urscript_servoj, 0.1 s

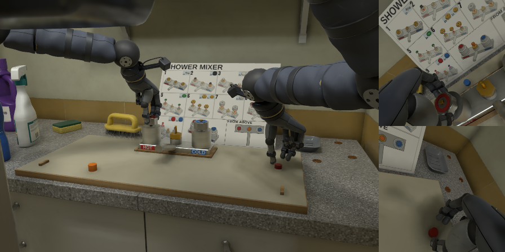R joints 22 38 -46 94 5 -79 86, 523 -300 49, 0 0 -100, 74 -67 0, 32, tips 15 23 125, 23 70 125, 6 70 125, -10 40 66, -21 39 60. L joints 59 26 -85 83 28 -61 68, 608 80 116, 0 0 -100, -100 6 0, 34, tips 15 -22 124, 24 -71 125, 6 -70 125, -10 -43 56, -22 -41 51. Torso joints 907. Camera -262 -254 335, 94 23 -26, 23 -97 -1
servoj([0.3819, 0.6622, -0.8037, 1.6324, 0.0834, -1.3756, 1.4961]) # right
rq_move(171) # right
set_thumb([0.015, 0.023, 0.125]) # right
set_index([0.023, 0.070, 0.125]) # right
set_middle([0.006, 0.070, 0.125]) # right
set_ring([-0.010, 0.040, 0.066]) # right
set_little([-0.021, 0.039, 0.060]) # right
servoj([1.0316, 0.4523, -1.4812, 1.4573, 0.4947, -1.0567, 1.1856]) # left
rq_move(165) # left
set_thumb([0.015, -0.022, 0.124]) # left
set_index([0.024, -0.071, 0.125]) # left
set_middle([0.006, -0.070, 0.125]) # left
set_ring([-0.010, -0.043, 0.056]) # left
set_little([-0.022, -0.041, 0.051]) # left
set_torso([0.907])

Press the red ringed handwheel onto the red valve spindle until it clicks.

servoj([0.3823, 0.6617, -0.8038, 1.6313, 0.0837, -1.3752, 1.4957]) # right
rq_move(172) # right
set_thumb([0.015, 0.024, 0.124]) # right
servoj([1.0181, 0.4449, -1.4833, 1.4380, 0.4820, -1.0412, 1.1881]) # left
rq_move(205) # left
set_thumb([0.018, -0.056, 0.112]) # left
set_index([0.021, -0.053, 0.120]) # left
set_middle([0.006, -0.053, 0.119]) # left
set_ring([-0.011, -0.042, 0.056]) # left
set_little([-0.021, -0.041, 0.052]) # left
